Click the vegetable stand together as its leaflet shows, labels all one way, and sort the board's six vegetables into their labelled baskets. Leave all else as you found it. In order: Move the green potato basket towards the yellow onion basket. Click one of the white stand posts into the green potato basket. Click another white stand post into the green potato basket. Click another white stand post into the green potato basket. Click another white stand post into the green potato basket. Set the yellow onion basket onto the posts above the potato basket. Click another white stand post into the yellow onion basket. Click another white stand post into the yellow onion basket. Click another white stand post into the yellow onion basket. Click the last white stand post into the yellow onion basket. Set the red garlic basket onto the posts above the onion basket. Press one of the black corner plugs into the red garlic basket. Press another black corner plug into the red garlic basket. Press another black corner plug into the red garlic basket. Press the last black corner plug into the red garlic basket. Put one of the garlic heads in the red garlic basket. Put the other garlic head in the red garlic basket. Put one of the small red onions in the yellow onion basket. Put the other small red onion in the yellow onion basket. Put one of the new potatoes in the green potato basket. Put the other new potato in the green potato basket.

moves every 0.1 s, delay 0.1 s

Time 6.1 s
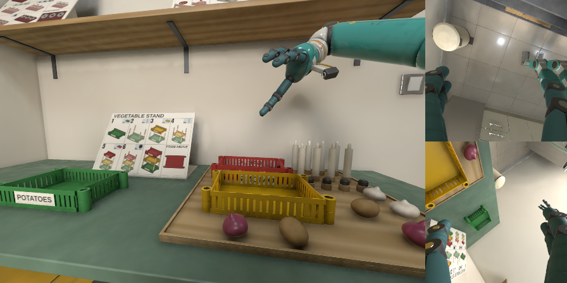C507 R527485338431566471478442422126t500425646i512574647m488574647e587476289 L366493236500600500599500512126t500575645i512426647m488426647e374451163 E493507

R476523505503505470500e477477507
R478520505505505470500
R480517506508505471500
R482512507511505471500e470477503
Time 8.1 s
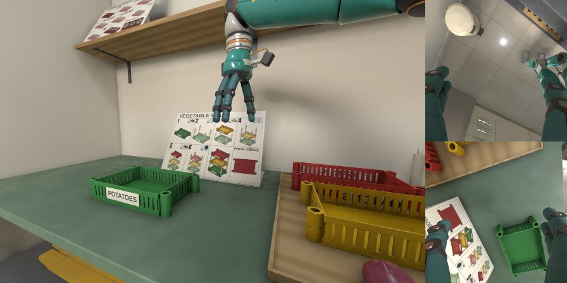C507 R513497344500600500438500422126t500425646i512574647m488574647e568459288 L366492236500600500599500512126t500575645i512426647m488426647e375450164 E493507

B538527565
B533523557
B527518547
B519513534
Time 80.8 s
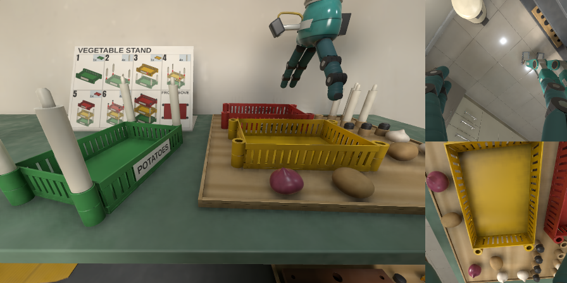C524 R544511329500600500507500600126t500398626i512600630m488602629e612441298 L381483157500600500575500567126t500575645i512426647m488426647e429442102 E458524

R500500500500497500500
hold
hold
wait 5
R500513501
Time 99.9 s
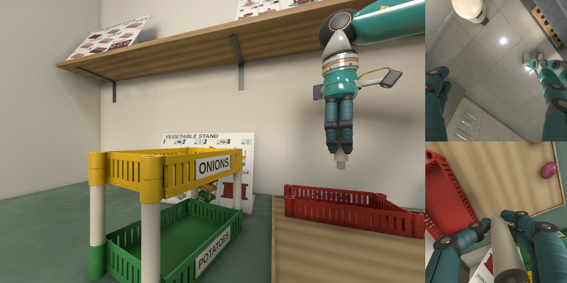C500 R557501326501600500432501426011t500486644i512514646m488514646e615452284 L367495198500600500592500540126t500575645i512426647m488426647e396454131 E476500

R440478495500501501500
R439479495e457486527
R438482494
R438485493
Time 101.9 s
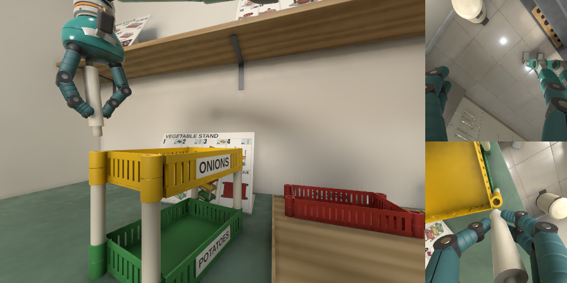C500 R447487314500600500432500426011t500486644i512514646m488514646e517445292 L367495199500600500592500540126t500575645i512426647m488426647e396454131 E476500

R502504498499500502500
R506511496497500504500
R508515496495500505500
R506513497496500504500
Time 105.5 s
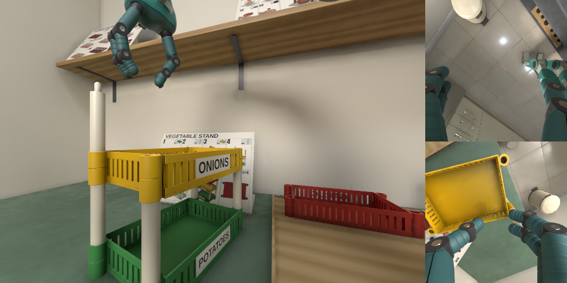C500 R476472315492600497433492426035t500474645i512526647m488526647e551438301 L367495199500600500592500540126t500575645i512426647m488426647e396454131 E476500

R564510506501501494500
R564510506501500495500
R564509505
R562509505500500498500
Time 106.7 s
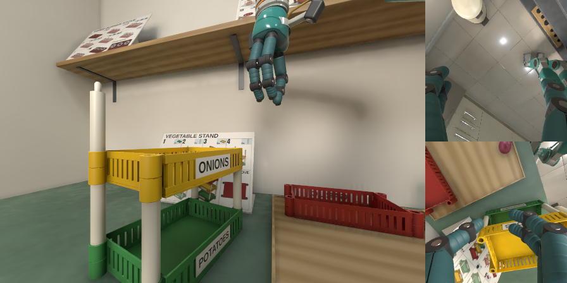C500 R526479320500600500432500427035t500474645i512526647m488526647e594444296 L367495198500600500592500540126t500575645i512426647m488426647e396454131 E476500

B495496505
B488489513
B479481521
B472474529
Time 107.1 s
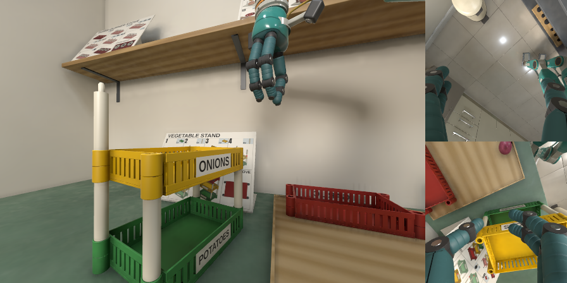C500 R526479320500600500432500427035t500474645i512526647m488526647e594443295 L367495199500600500592500540126t500575645i512426647m488426647e394454133 E476500

B467470534
B465468537
B465468536
B468470534
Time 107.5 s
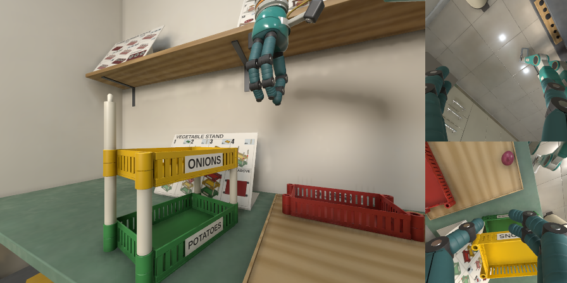C500 R526479320500600500432500427035t500474645i512526647m488526647e593444296 L367495198500600500592500540126t500575645i512426647m488426647e393454134 E476500

B472474529
B479481522
B488489513
hold
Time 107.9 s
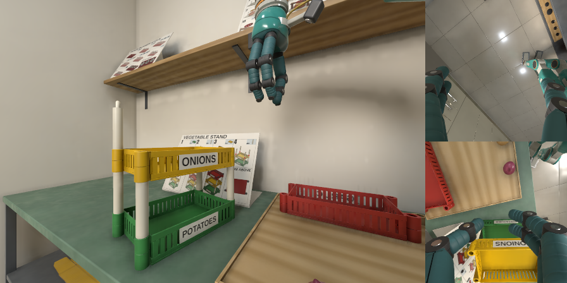C500 R526479320500600500432500427035t500474645i512526647m488526647e593444296 L367495198499600501592500540126t500575645i512426647m488426647e395454131 E476500

hold
hold
hold
hold
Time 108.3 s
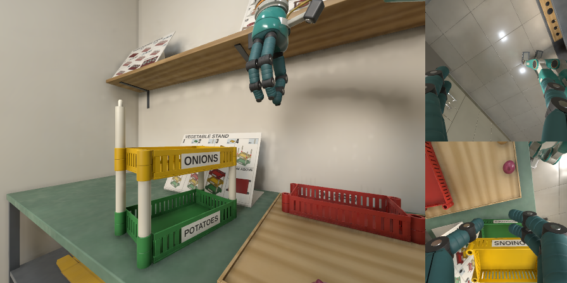C500 R526479320500600500432500427035t500474645i512526647m488526647e594444296 L367495199500600500592500540126t500575645i512426647m488426647e396454131 E476500

hold
hold
hold
E488500
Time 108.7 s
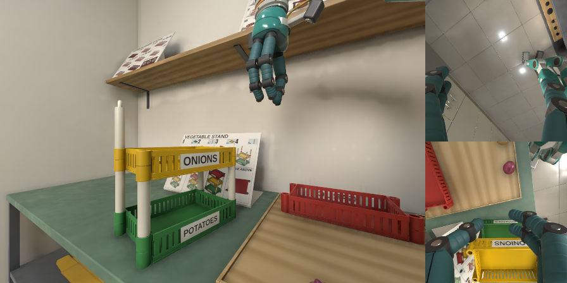C500 R526479320500600500432500427035t500474645i512526647m488526647e594444296 L367495198500600500592500540126t500575645i512426647m488426647e396454131 E476500

E463500
E435500
E422500
E431500
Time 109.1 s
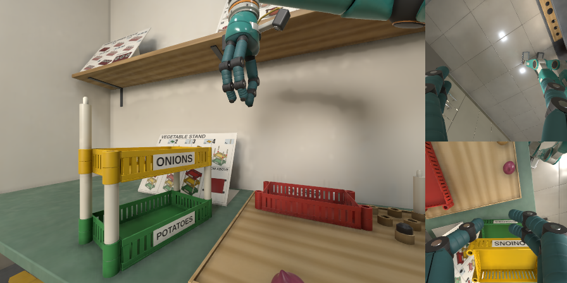C500 R500479324500600500453500412035t500474645i512526647m488526647e572444318 L377495165500600500578500562126t500575645i512426647m488426647e422454107 E461500

hold
hold
hold
hold
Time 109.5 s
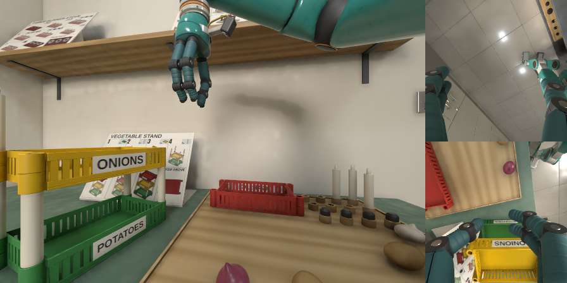C500 R489479323500600500462500407035t500474645i512526647m488526647e561444325 L384495153500600500571500570126t500575645i512426647m488426647e435454100 E455500

hold
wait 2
R513504507
R528508515
R542513523
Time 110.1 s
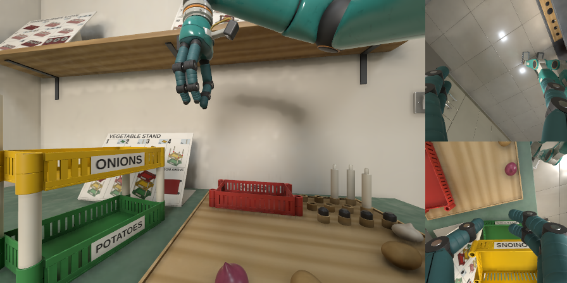C500 R495481326500600500463500407035t500474645i512526647m488526647e567445325 L384495153500600500571500570126t500575645i512426647m488426647e435454100 E455500

R550515527
R554516529500501500500
R554516529
R554517530500501499500
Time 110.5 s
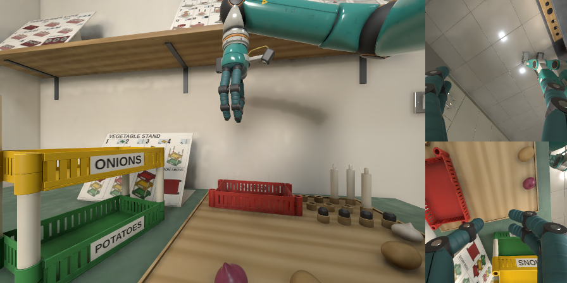C500 R517488339499600500462500408035t500474645i512526647m488526647e587451319 L384495153500600500571500570126t500575645i512426647m488426647e435454100 E455500

R554517529
R555517530
R555516530
R555516529
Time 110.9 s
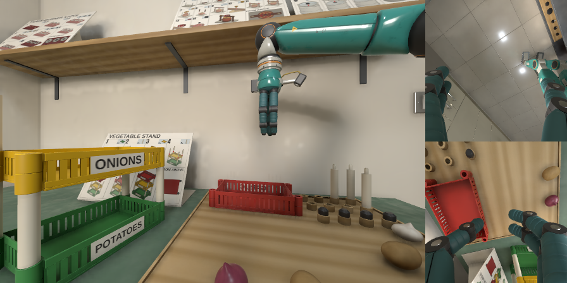C500 R544496354499600500461500408035t500474645i512526647m488526647e602454311 L384495153500600500571500570126t500575645i512426647m488426647e435454100 E455500

R554517529500501499500
R554517530
R554517530e511505491
R554516529
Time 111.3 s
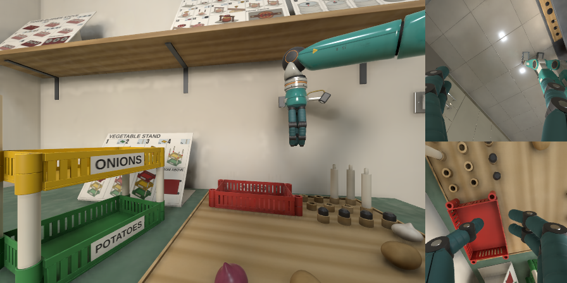C500 R565503365500600499460499408035t500474645i512526647m488526647e608455305 L384495153500600500571500570126t500575645i512426647m488426647e435454100 E455500

R554516529
R555517529500501499500
R554516530
R550515528
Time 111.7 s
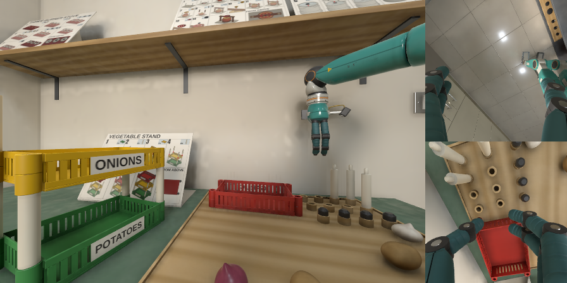C500 R591511380499600499459499409035t500474645i512526647m488526647e608456306 L384495153500600500571500570126t500575645i512426647m488426647e435454100 E455500

R545514525
R535510520
R524507515
R512504508
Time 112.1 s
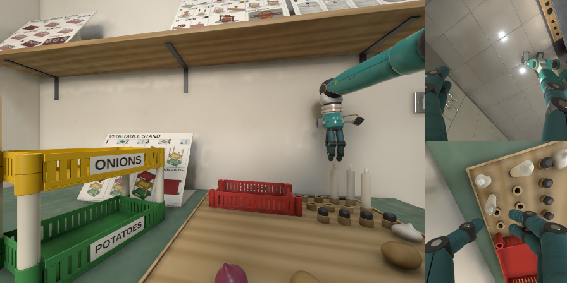C500 R605515387499600500459499409035t500474645i512526647m488526647e601458313 L384495153500600500571500570126t500575645i512426647m488426647e435454100 E455500

hold
hold
hold
hold
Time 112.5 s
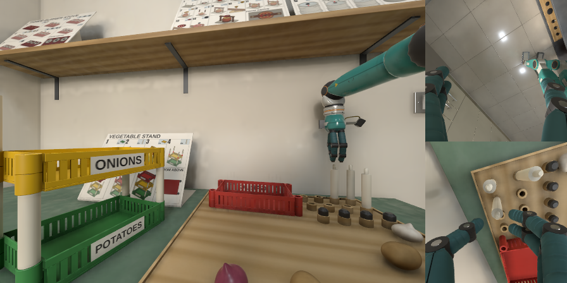C500 R605515388500600500459500409035t500474645i512526647m488526647e601458313 L384495153500600500571500570126t500575645i512426647m488426647e435454100 E455500

hold
R499500501
hold
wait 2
R499516498
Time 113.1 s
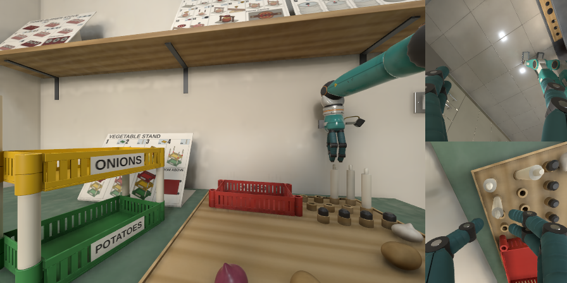C500 R605515388500600500459500409035t500474645i512526647m488526647e601458313 L384495153500600500571500570126t500575645i512426647m488426647e435454100 E455500

R498532497
R499537498
R500536499
R500536499
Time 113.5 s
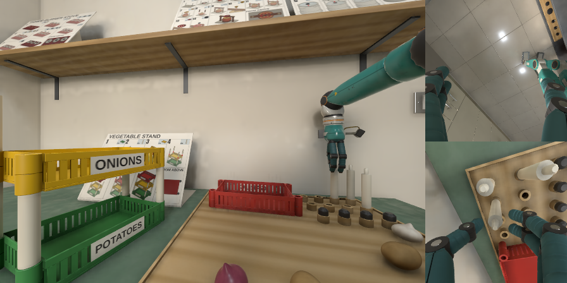C500 R605530388500600500459500409035t500474645i512526647m488526647e601460313 L384495153500600500571500570126t500575645i512426647m488426647e435454100 E455500

R500534500
R501528500
R501522500
R500512500
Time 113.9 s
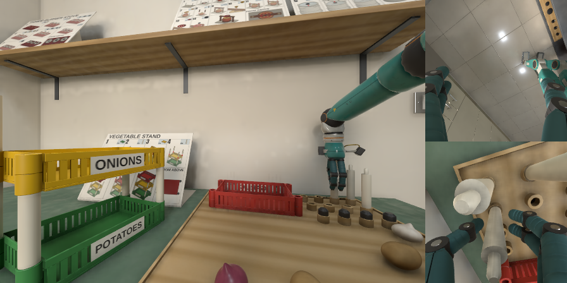C500 R605543387500600500459500409035t500474645i512526647m488526647e600463316 L384495153500600500571500570126t500575645i512426647m488426647e435454100 E455500

hold
hold
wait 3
R500499500
hold
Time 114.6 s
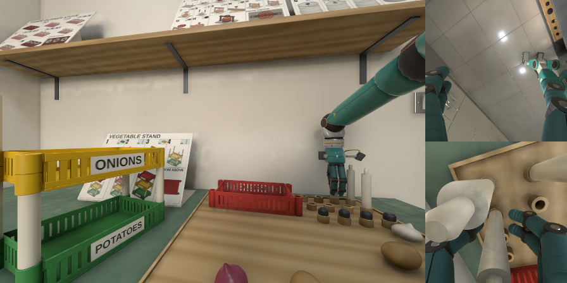C500 R605544387500600500459500409035t500474645i512526647m488526647e599463316 L384495153500600500571500570126t500575645i512426647m488426647e435454100 E455500

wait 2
Rt500505500i500495500m500495500
hold
Ri500495500m500495500
Rt500505500i500495500m500495500
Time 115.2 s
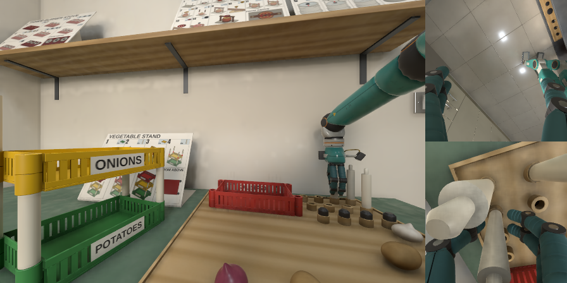C500 R605544387500600500459500409027t500478645i512522647m488522647e600463316 L384495153500600500571500570126t500575645i512426647m488426647e435454100 E455500

Rt500505500i500495500m500495500
Ri500495500m500495500
Rt500505500i500495500m500495500
Rt500505500i500495500m500495500
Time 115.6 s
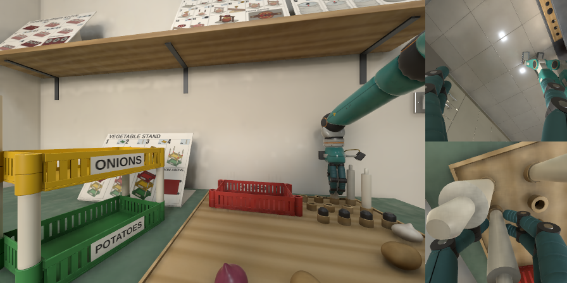C500 R605544387500600500459500409017t500482645i512516647m488516647e600463316 L384495153500600500571500570126t500575645i512426647m488426647e435454100 E455500

Rt500499500i500494500m500498500
Rt500506497i500495498m500496498
Rt500517492i500488495m500488495
Rt500527486i500482491m500481491
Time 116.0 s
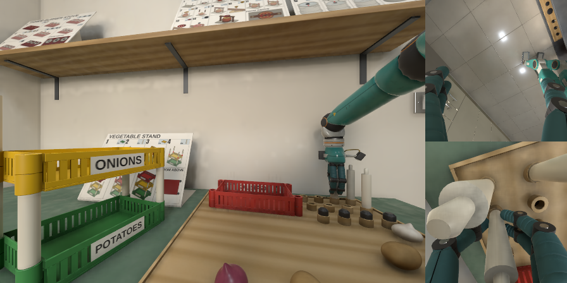C500 R605544387500600500459500409013t500484645i512513647m488514646e599463316 L384495153500600500571500570126t500575645i512426647m488426647e435454100 E455500

R500493500t500528485i500480490m500480491
R500479500i500479490m500479491
R500467500
R500461499t500525487
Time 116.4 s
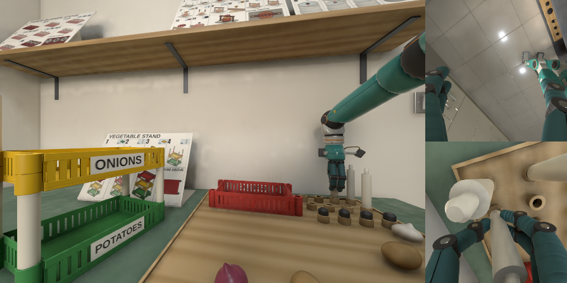C500 R605535388500600500459500409011t500486644i512513647m488513646e601461314 L384495153500600500571500570126t500575645i512426647m488426647e435454100 E455500

R500462499
R500468500
R500479501
R500491500500501500500
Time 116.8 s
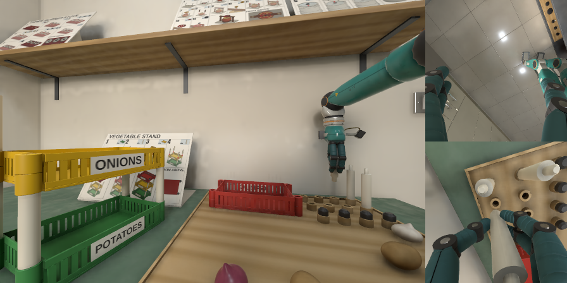C500 R605522387500600500459500409011t500486644i512513647m488513646e602459312 L384495153500600500571500570126t500575645i512426647m488426647e435454100 E455500

hold
R500500500
hold
B504502505
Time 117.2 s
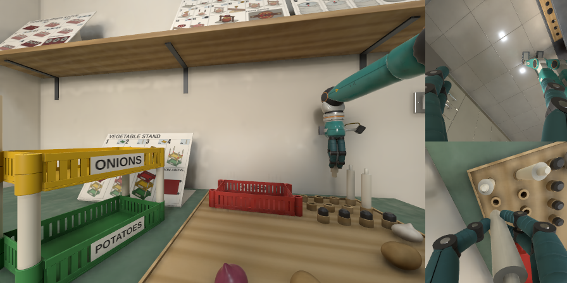C500 R605521387500600500459500409011t500486644i512513647m488513646e602459312 L384495153500600500571500570126t500575645i512426647m488426647e435454100 E455500

B513508519
B525516536
B532521547
B532520546
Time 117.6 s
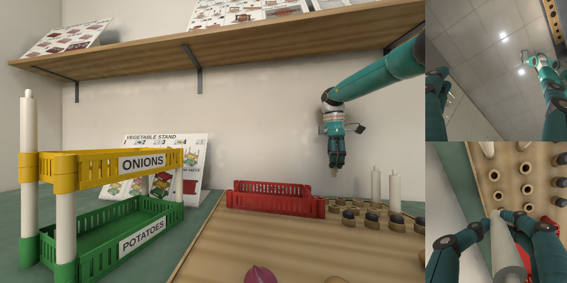C500 R605521387499600500459500409011t500486644i512513647m488513646e602459312 L384495153500600500571500570126t500575645i512426647m488426647e435454100 E455500

B523514534
R505500498500500500500 B511507517
B509504514
B519507526
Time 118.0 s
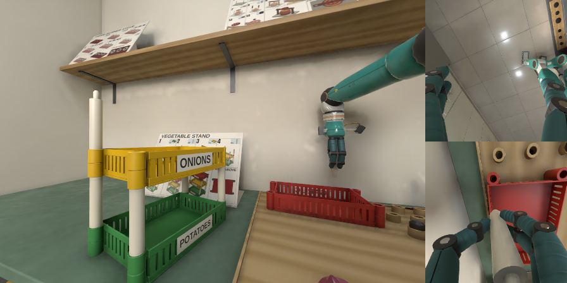C500 R605521387500600500459500409011t500486644i512513647m488513646e601459313 L384495153500600500571500570126t500575645i512426647m488426647e434454100 E455500

B530512541
B536515548
B532514542
B519508525
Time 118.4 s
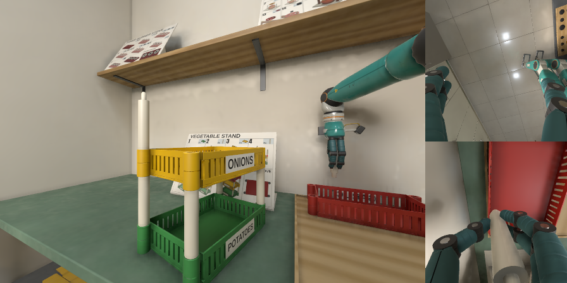C500 R605521387501600499459500409011t500486644i512513647m488513646e603458312 L384495153500600500571500570126t500575645i512426647m488426647e436453099 E455500

hold
hold
Ri500478489
hold
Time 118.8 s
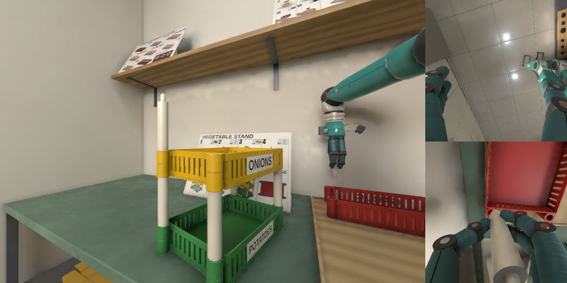C500 R605521387500600500459500409011t500486644i512513646m488513646e602459312 L384495153500600500571500570126t500575645i512426647m488426647e435454100 E455500

hold
hold
hold
R486492498
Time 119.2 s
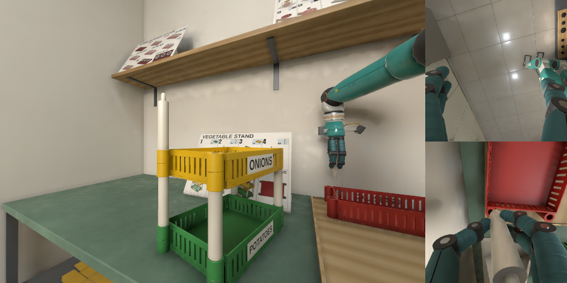C500 R605521387500600500459500409011t500486644i512513646m488513646e602459312 L384495153500600500571500570126t500575645i512426647m488426647e435454100 E455500

R468484497
R455477496500499500500
R448474494
R444473494
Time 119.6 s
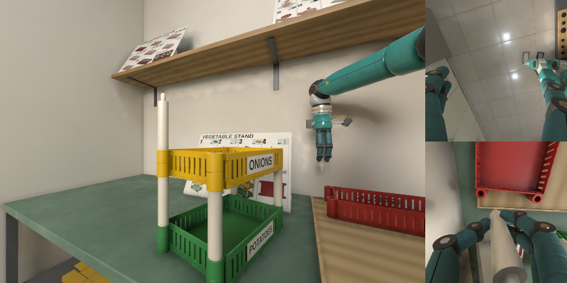C500 R584510385500600500460500409011t500486644i512513646m488513646e602457311 L384495153500600500571500570126t500575645i512426647m488426647e435454100 E455500

R442474494500499500500
R441477494
R440479494
R439481493500499501500
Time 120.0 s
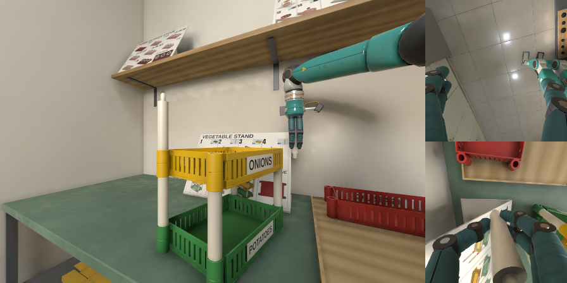C500 R562501382500600500460500408011t500486644i512513646m488513646e596456316 L384495153500600500571500570126t500575645i512426647m488426647e435454100 E455500

R439482493
R439483493e467495516
R439483494
R441483494500499500500
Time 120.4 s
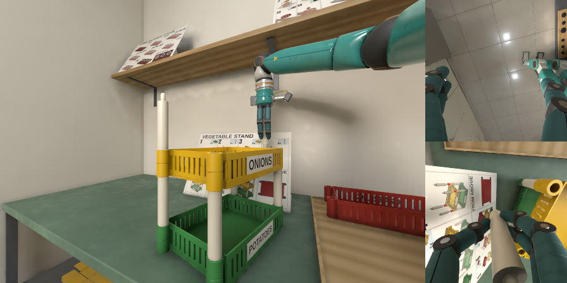C500 R532492379500600500462500408011t500486644i512513646m488513646e582454323 L384495153500600500571500570126t500575645i512426647m488426647e435454100 E455500

R446485494
R457488495
R469491496500499501500
R484495498
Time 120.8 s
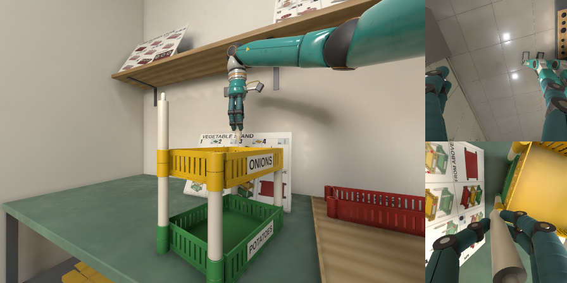C500 R516488376500600500463500407011t500486644i512513646m488513646e568453327 L384495153500600500571500570126t500575645i512426647m488426647e435454100 E455500

R495498500
hold
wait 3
R501501500
hold
